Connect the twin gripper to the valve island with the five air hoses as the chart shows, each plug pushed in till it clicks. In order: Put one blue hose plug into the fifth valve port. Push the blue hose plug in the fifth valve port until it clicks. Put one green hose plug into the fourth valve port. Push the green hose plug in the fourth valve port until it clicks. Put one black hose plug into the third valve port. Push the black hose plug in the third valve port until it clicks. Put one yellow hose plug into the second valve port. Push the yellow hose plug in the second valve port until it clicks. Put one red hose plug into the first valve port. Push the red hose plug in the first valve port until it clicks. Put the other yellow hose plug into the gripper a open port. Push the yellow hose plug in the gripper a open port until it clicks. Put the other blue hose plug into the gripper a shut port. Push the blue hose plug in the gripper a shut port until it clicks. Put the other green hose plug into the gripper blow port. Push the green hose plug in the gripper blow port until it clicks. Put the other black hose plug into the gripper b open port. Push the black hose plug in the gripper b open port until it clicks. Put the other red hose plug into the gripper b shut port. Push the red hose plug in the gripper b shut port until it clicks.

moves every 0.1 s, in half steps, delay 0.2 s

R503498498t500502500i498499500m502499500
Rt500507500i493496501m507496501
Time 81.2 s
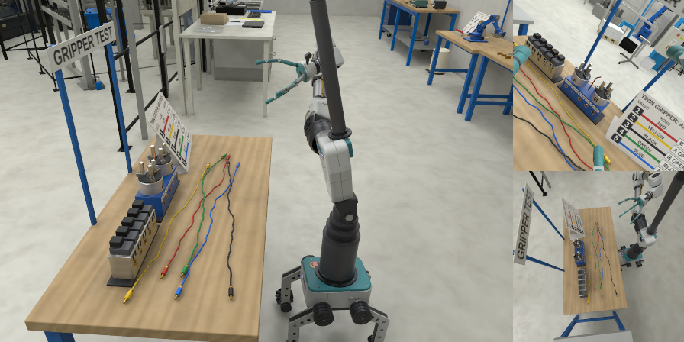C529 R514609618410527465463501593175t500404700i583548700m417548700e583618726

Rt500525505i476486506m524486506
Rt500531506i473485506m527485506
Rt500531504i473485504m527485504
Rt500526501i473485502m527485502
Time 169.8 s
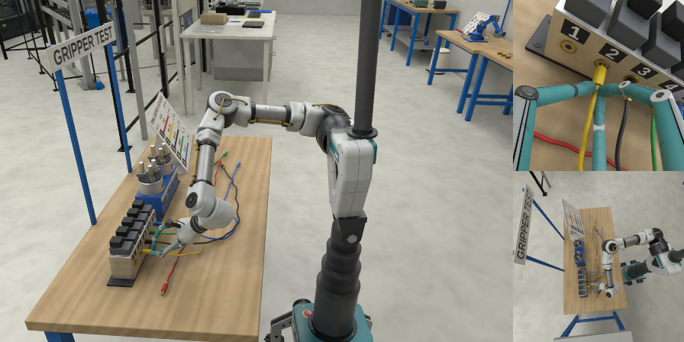C529 R420708496426565518517493598003t500490699i502504698m493505700e474609556

R453496512t500509497i491492496m514491494
R459498515t500511497i490492496m516491493
R461498514t500512497i489491496m517490493
R470498513i487490495m518490492
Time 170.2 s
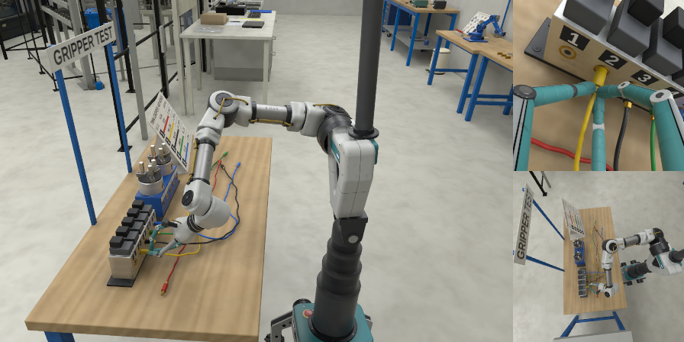C529 R418708496426565517516493598001t500490698i501503697m494504699e474610557

R481498511
R492500506
R504500502
R513502501
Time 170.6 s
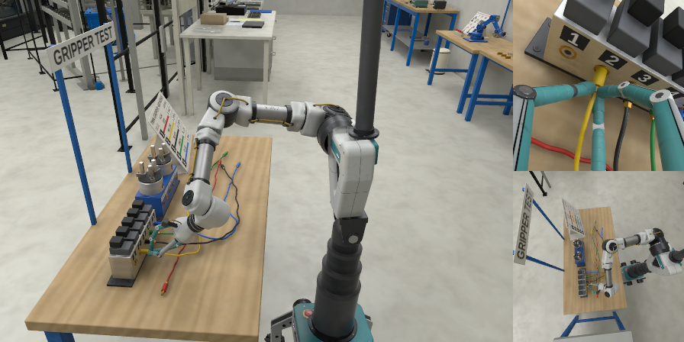C529 R418708496426565517516493598001t500490698i501503697m494503699e474610557

R519502499t500513496
R519502499
hold
hold
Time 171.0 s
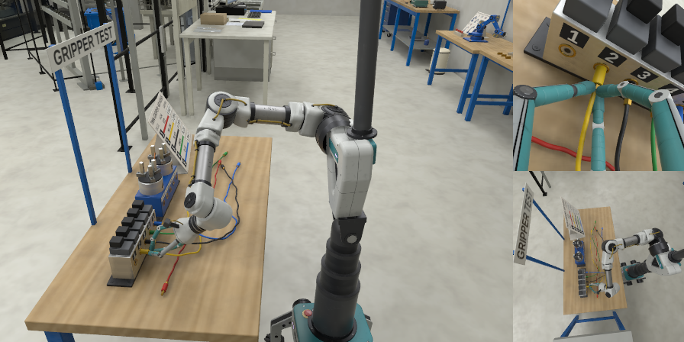C529 R419708496425564518518493598000t500489699i501502698m494503700e474610556

R512500497i487491494
Rt500513496m517491492
Rt500512496i488492494
Rt500495500i506502502m498502500
hold
Rt500495500
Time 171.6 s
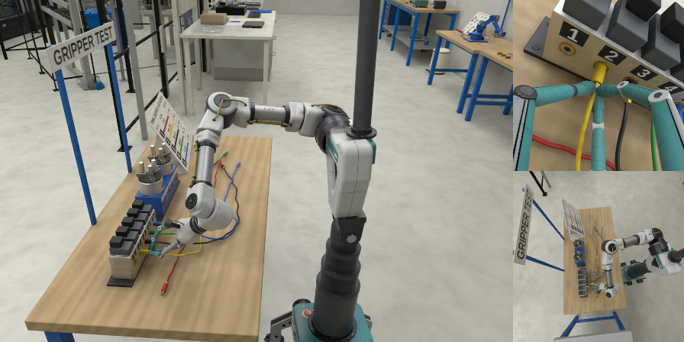C529 R419708496425564518518493598001t500489699i501502698m494503700e474610556

Rt500494500
Rt500494500
Rt500494501
Rt500493501
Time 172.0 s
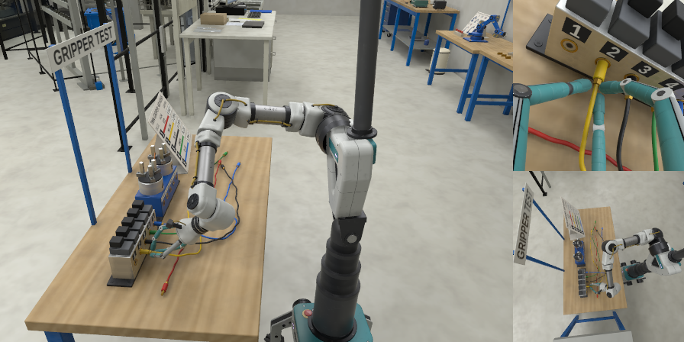C529 R421708496425564518518493598010t500482699i507504700m492505700e474610555

Rt500493501
Rt500495500
hold
hold
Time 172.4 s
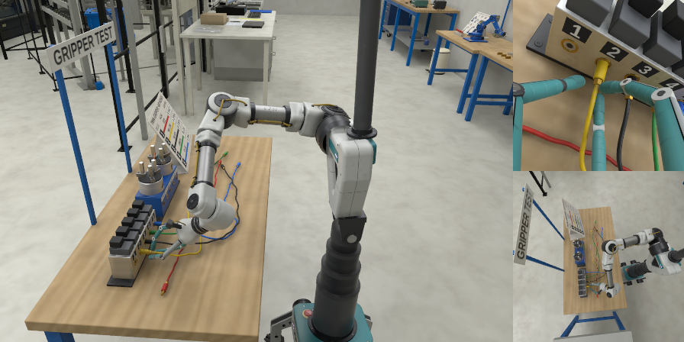C529 R420708496425564518518493598017t500473700i507504700m492505700e474610555

hold
R506486498
R512472497
R525454498502494499500
R535444498501486497500
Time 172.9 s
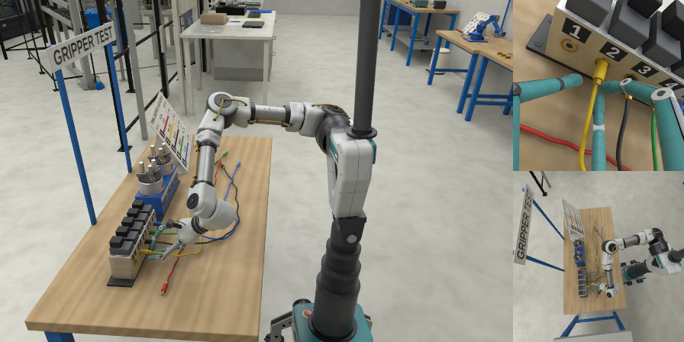C529 R421708496425564518518493598018t500471700i507504700m492505700e474610556

R539446498502474496500
R538456499504464495500
R529474497504458495500
R516486499504456495500
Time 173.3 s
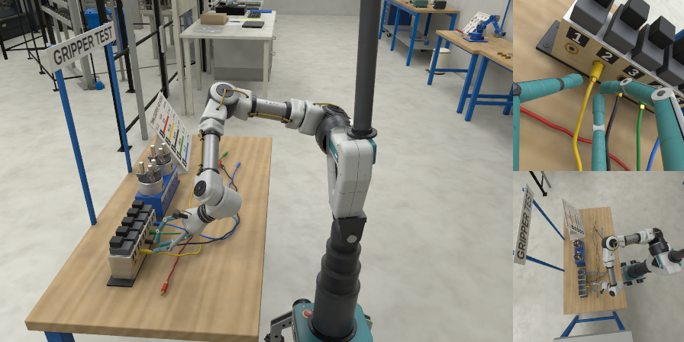C529 R426699495425565511508492599018t500471700i507504700m492505700e475603560

R509498499506454494500e508474562
R506502498506454494500
R506504498504454492500
R503502498503454493500
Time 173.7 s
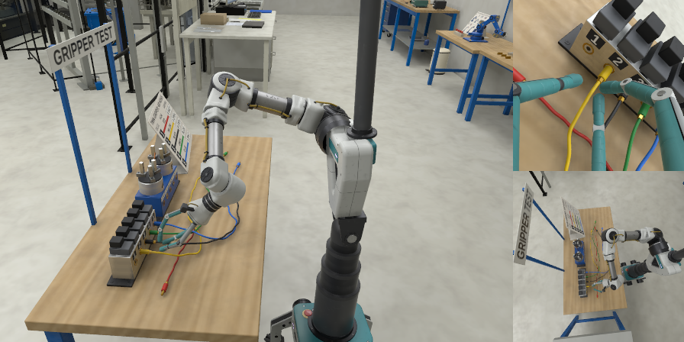C529 R429697494426567494482489598018t500471700i507504700m492505700e476597570

R503502498503454493500
R502504496504454495500
R502504496506454494500
R502504496504454492500e514484543
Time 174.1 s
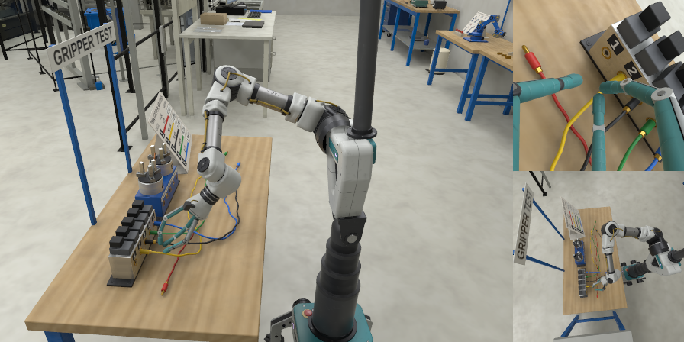C529 R429699493433570476456488589018t500471700i507504700m492505700e478595580

R501504497504454492500
R501504497503454493500e513490542
R499504496503454493500e510498541
R501504494503454493500e507506536
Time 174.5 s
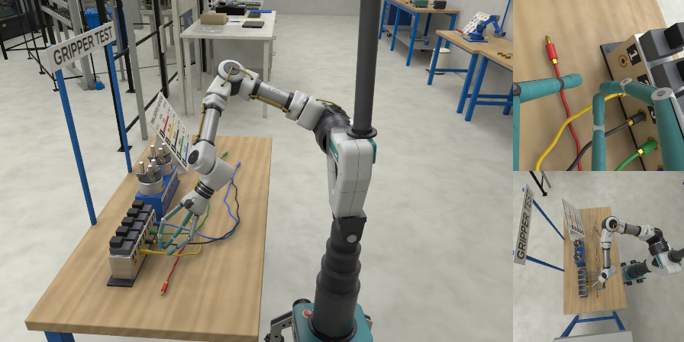C529 R430700491444574462434488574018t500471700i507504700m492505700e480592588

R500502493503454493500e504518538
R499500491504454495500e499544549
R496502491502454496500e492588568
R496502493502454496500
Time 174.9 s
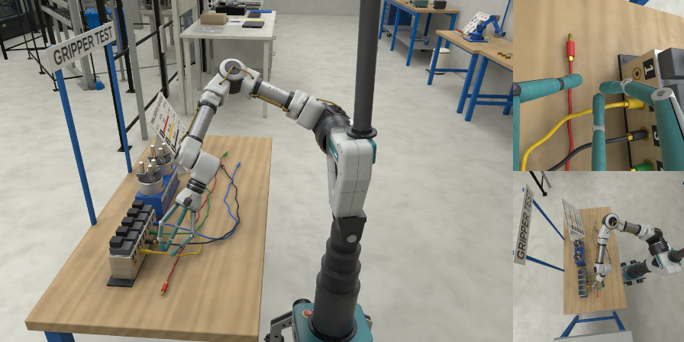C529 R431701490459577451416490554018t500471700i507504700m492505700e482592594

R498504494501456494500
R499502496501458494500
R503502493502466496500
R504500495501474497500
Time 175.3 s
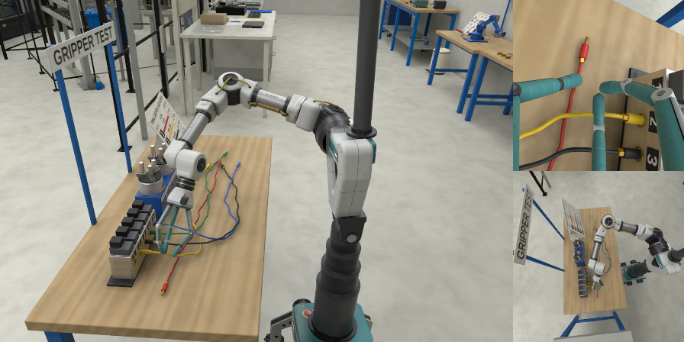C529 R431702489475579444405492531018t500471700i507504700m492505700e480606604

R504498495500484500500
hold
R503498498500496500500
hold
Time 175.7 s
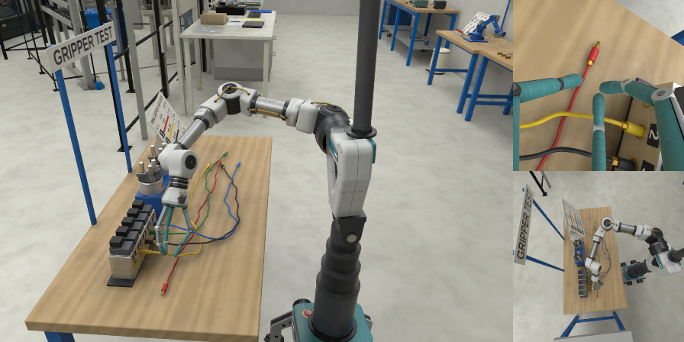C529 R432702488484580442402493517018t500471700i507504700m492505700e480617607

hold
hold
R501508483
R498518465
R497534437
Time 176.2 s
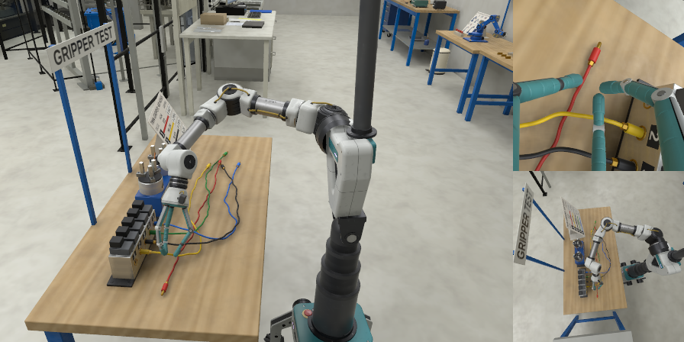C529 R432703488485580441401493516018t500471700i507504700m492505700e480618607

R493544421
R495552417501502502500e474528421
R495554427e480532430
R497552449e486530447
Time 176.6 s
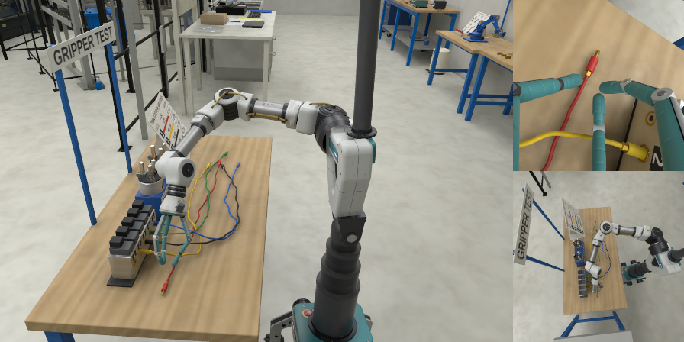C529 R431708480486580442401494515018t500471700i507504700m492505700e477621599

R500548471
R501536487
R504528495
hold
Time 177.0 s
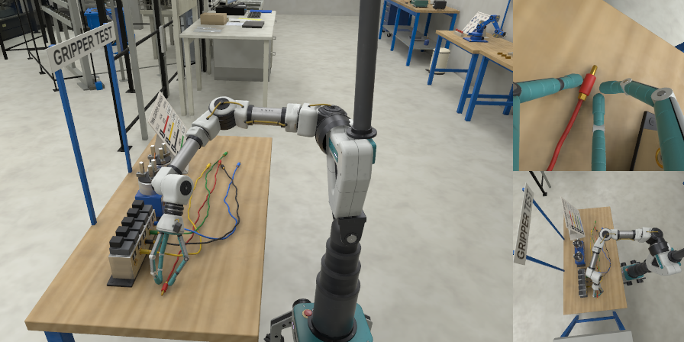C529 R430717470485580442402493516018t500471700i507504700m492505700e474625588

R503508498m499499500
Rm498499501
Rm496499501
Rm495499501
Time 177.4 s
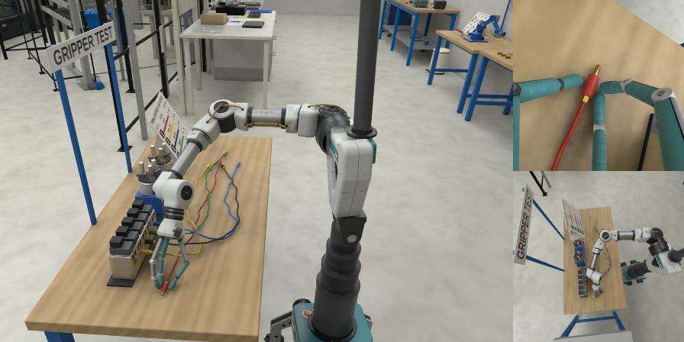C529 R430719470484580442402493516017t500471699i507504700m494505699e474628588

Rm494499502
Rt500505500i495497500m503497500
hold
Rm504497500
Rt500505500
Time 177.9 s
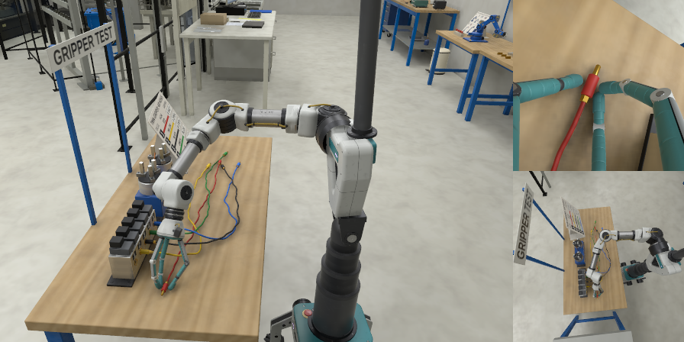C529 R430720469485580441402493516014t500472699i506503700m495503699e474628588

hold
Rt500505500
Rt500507498i487494495m510495496
Rt500525491i467483481m531483482
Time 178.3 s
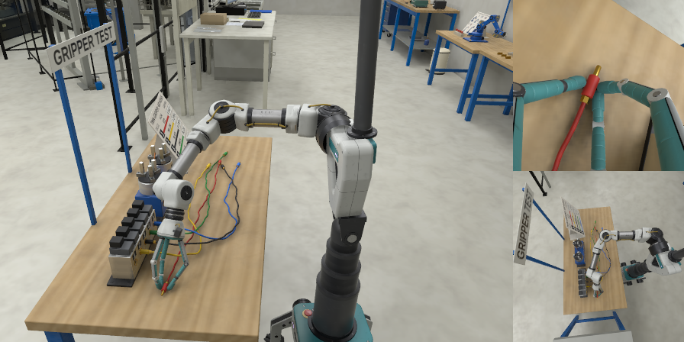C529 R430720469485580441402493516010t500476700i506502701m496502700e474628587

Rt500540483i451473465m547473466
Rt500543480i446471458m552471460
hold
hold
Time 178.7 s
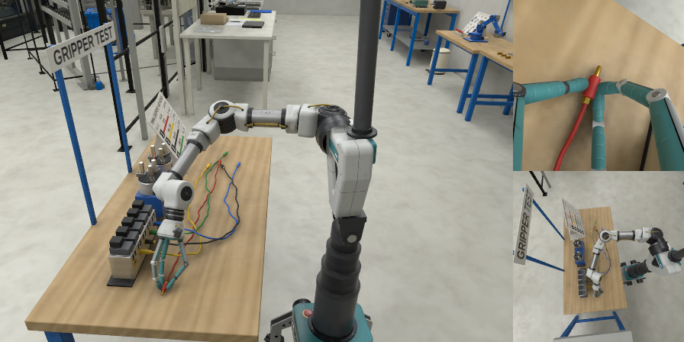C529 R430720469485580442402493516005t500481697i504501700m498502699e474628587

Rt500540482
hold
R501490502
R501474502502504499500
R503444501500508500500t500539482i447470459m550470461
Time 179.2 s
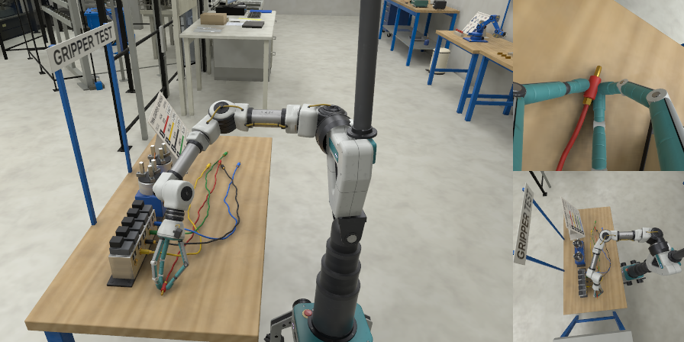C529 R430720469484580442402493516004t500481697i504501700m498502699e474628587

R506414498500514500500t500531487i455475468m543474470
R507406500501520502500t500527490i459478474m538477475e507402496
R508418502500528500500e511388483
R508446504500538500500e514384467
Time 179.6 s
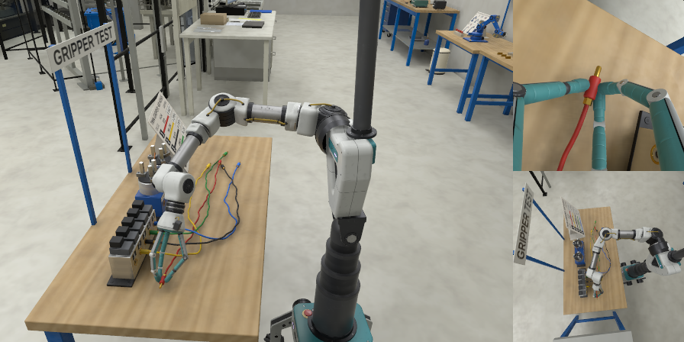C529 R430711470481580442403493522005t500481697i504501700m498502699e474621588

R509472506500544500500t500529489i458477472m539476474e516396456
R511488509500548500500t500533487i453474467m544473469e516416451
R511496509500550500500t500537484i449471462m548471464e511444452
R509498511500550500500t500540482i446470458m551469460e504474463
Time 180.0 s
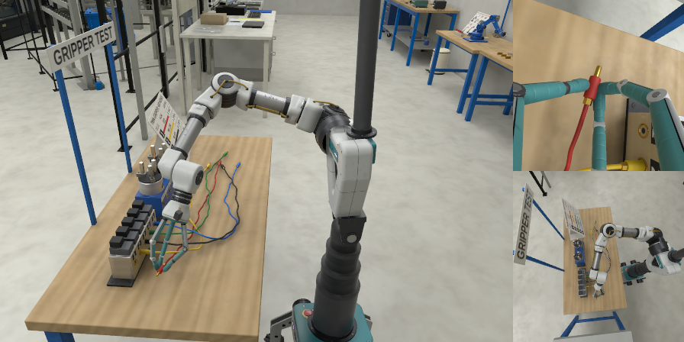C529 R430702472467579449411493545005t500481697i504501700m498502699e477598581

R507498510500552500500e501488466
R505496511500552500500e502488463
R504496509501552502500t500535485i450472464m547472466
R508496509501550502500t500537484i449472462m548471464
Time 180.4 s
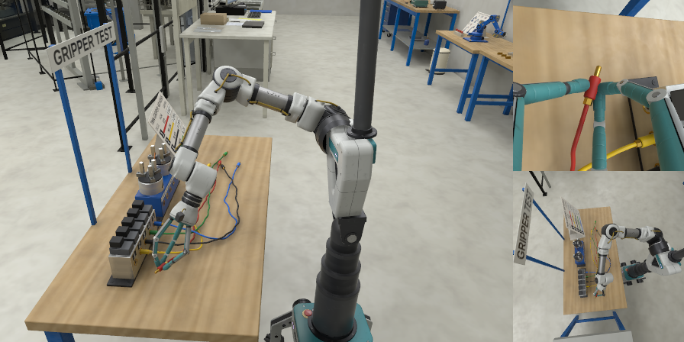C529 R430702474456579458425493566004t500481697i504501700m498502699e478594577

R507496507499550503500t500529489i457476471m540475473
R507498507498550501500t500527490i459478473m538477475
R507498510500552500500i459478474
R506500508500552500500
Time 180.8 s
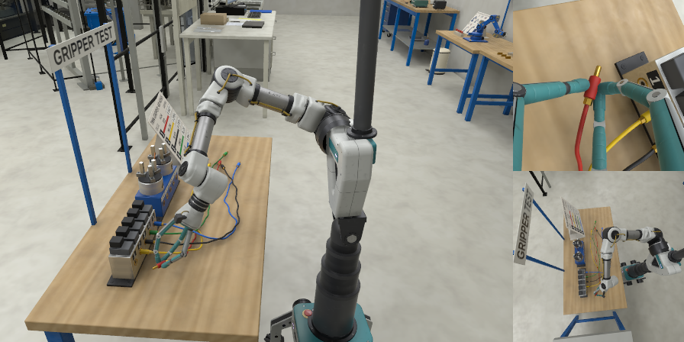C529 R430702477445579473448493585005t500481697i504501700m498502699e478592569

R506498508501550502500
R506498508501550502500
R506498508501550502500e504508442
R504500507500550500500e505510446
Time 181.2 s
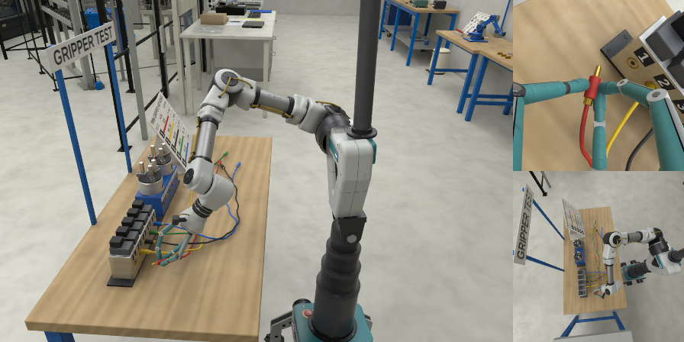C529 R430702480439579490475493597005t500481697i504501700m498503699e478592561

R501500504500548500500
R483510504501544502500
R460522505499538503500
R451530506499530503500
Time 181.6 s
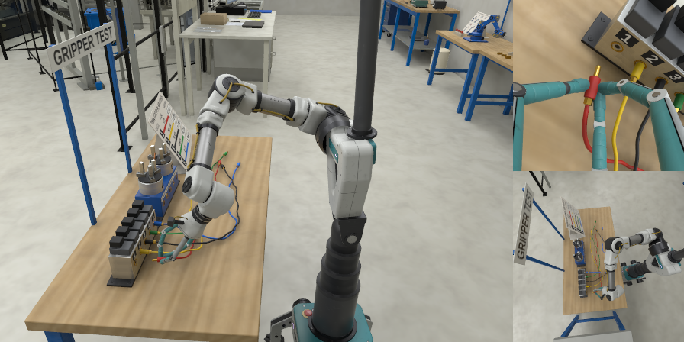C529 R430703483439579509507493600005t500481697i504501700m498503699e479595549

R455530504500522500500
R468520502500514500500
hold
hold
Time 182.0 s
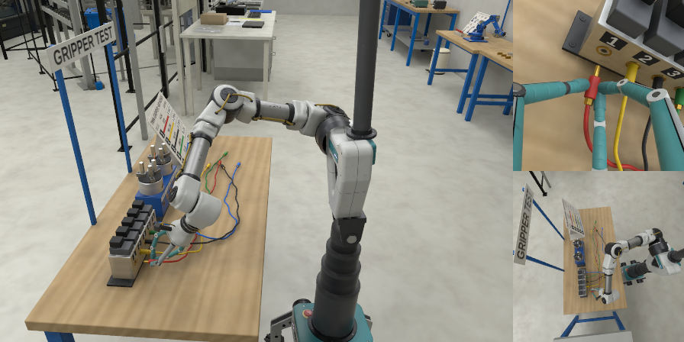C529 R423707484441579518521493598005t500481697i504501700m498503699e478601546

hold
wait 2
R492498498500502500500
R483496499500504500500
R478496500
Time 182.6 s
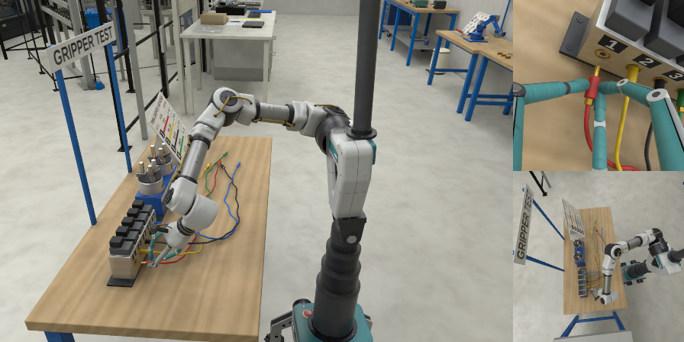C529 R421708484441578519522494597005t500481697i504501700m498503699e478603545

R480496499500504500500
R483496499
R486496500
R486498500
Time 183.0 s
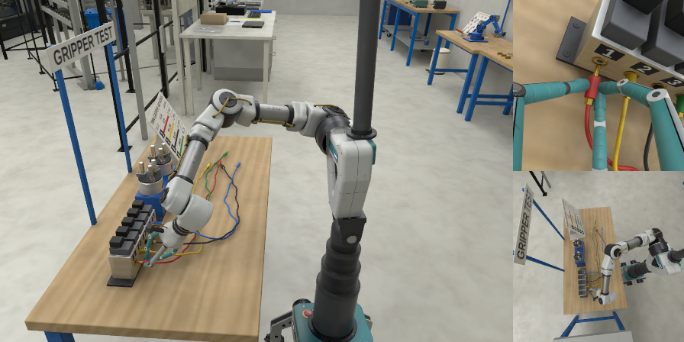C529 R418708485442579520524494597005t500481697i505501700m498503699e477604544

R486498500
R484498501t500529489i456476471m540475473
R484496501t500533487i452473466m544472468
Rt500537484i448471461m549470463
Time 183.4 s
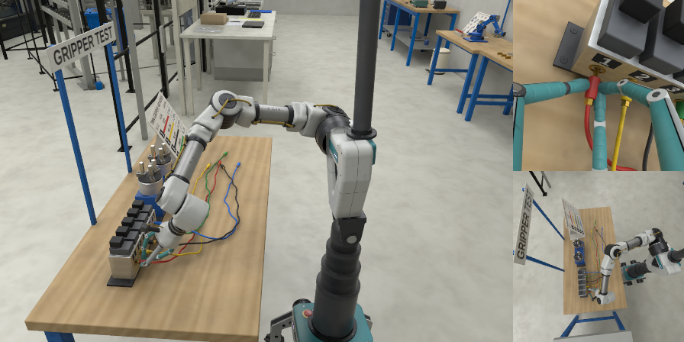C529 R415708485442579520525494597005t500481697i504502700m498503699e477605544

Rt500539482i446470458m551469460
hold
Rt500538483
R496498501
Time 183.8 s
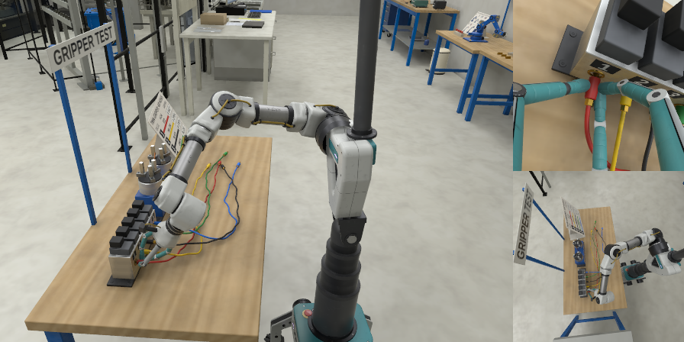C529 R414708485442579520525494597004t500482696i504502700m499503699e477605545

hold
Rt500492500i503502499m494501501
Rt500488500
Rt500486500
Rt500493501
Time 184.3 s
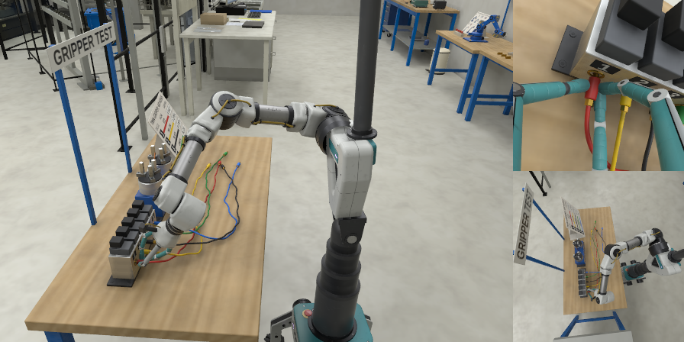C529 R414708485442579520525494597008t500479696i505502700m496504699e477606545

Rt500504501m498499500
Rt500508500m499499499
Rt500507500m499498500
Rm499498500
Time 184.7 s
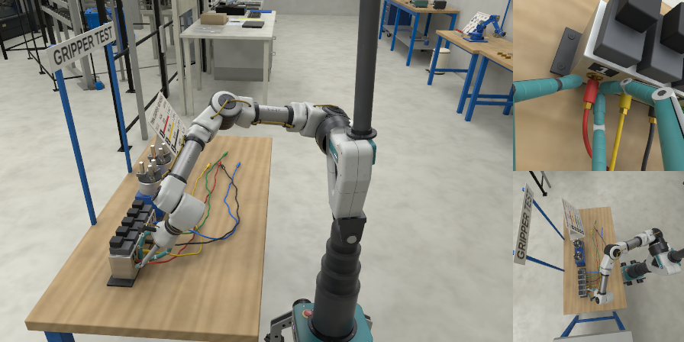C529 R413708485442579520525494597017t500473697i507504699m492505700e477606545

Rm500497500
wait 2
R511498498501498504500t500499503m501500500
R519498497501496509500
R531500496503494512500t500501502
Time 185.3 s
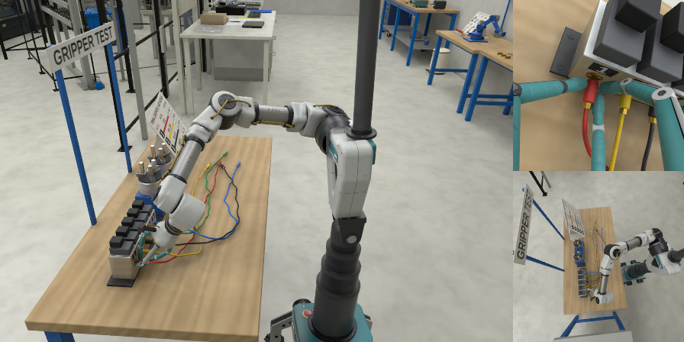C529 R413708485442579520525494597013t500477697i507504699m492504700e477606545

R537500497504494514500t500504500e503498491
R534500497506494516500t500505500e501502494
R530502494504494517500t500505500e499508496
R523504494503494515500t500502499i497499499m503498498e498514494
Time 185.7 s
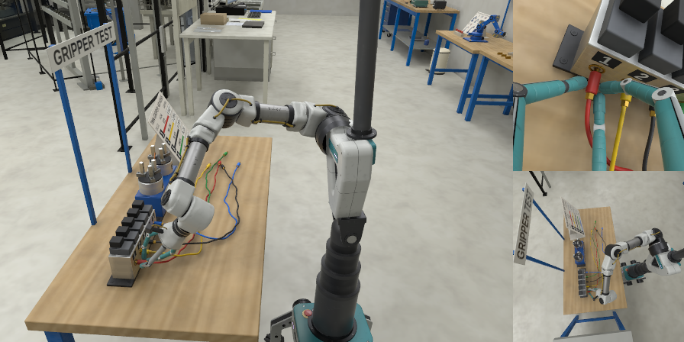C529 R417708485437575520523494597013t500478700i507504699m493505700e478604543

R517502493503494515500t500507498i490495497m510494496e499516491
R513502494504494514500t500507498i489494496m511493496e499516491
R512502492503496512500t500507498i490494496m511493496e497522495
R510500493503496508500t500501501i502503501m497502501e498516494
